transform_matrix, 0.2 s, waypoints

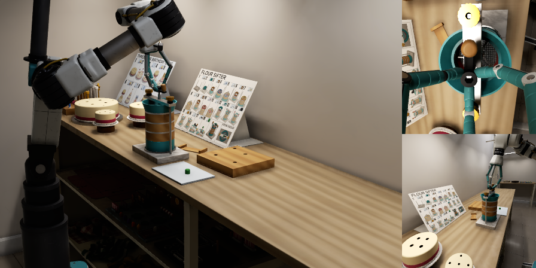R 454 157 269, 18 8 -98, -95 26 -16, 16, tips 0 -14 198, 12 7 198, -12 8 198. Base. Camera 4 -1943 674, 27 93 -26, 96 -28 0
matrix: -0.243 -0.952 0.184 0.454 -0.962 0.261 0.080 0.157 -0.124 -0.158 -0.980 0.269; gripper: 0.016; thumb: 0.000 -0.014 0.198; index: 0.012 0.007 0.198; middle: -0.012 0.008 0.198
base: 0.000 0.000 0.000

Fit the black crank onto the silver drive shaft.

matrix: -0.243 -0.952 0.184 0.453 -0.962 0.260 0.079 0.156 -0.123 -0.158 -0.980 0.263; gripper: 0.001; thumb: 0.000 0.003 0.192; index: -0.011 -0.007 0.187; middle: 0.011 -0.006 0.189
